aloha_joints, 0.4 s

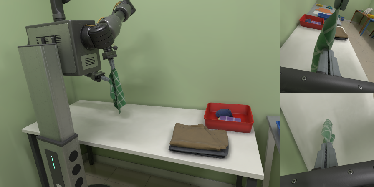R joints 116 -5 -112 108 -70 21 109, 420 -33 403, 0 -19 -98, -100 -1 0, 2. L joints 64 44 -103 112 -4 13 54, 423 30 309, 0 -96 -28, -100 -1 1, 2. Torso joints 928. Base. Camera -716 -918 636, 82 49 -30, 49 -87 -8
[1.110, 0.759, -1.804, 1.948, -0.064, 0.228, 0.950, 0.02, 2.020, -0.091, -1.957, 1.888, -1.218, 0.369, 1.902, 0.02, 0.928, 0.000, 0.000, 0.000]

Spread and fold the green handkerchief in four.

[1.059, 0.734, -1.792, 1.914, -0.005, 0.272, 0.918, 0.05, 2.065, -0.185, -2.017, 1.827, -1.242, 0.459, 1.893, 0.00, 0.927, 0.000, 0.000, 0.000]
